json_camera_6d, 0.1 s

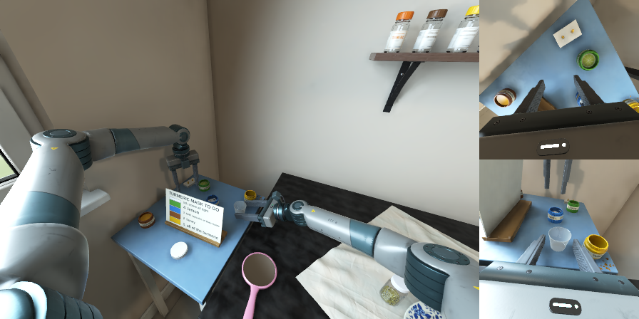R 13 220 788, -79 12 60, 50 -44 75, 71. L -245 123 845, 0 86 51, 85 -26 45, 76. Base. Camera 616, 0 -86 -51
{"right": {"position": [0.013, 0.220, 0.788], "rotation": [-0.354, -0.889, -0.290, 0.497, -0.442, 0.747], "gripper": 0.071}, "left": {"position": [-0.245, 0.123, 0.845], "rotation": [-0.521, -0.434, 0.735, 0.853, -0.263, 0.450], "gripper": 0.076}, "base": [0.000, 0.000, 0.000]}

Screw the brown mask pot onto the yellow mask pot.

{"right": {"position": [0.038, 0.214, 0.768], "rotation": [-0.354, -0.889, -0.289, 0.496, -0.441, 0.748], "gripper": 0.071}, "left": {"position": [-0.244, 0.122, 0.844], "rotation": [-0.522, -0.434, 0.735, 0.853, -0.263, 0.450], "gripper": 0.076}, "base": [0.000, 0.000, 0.000]}
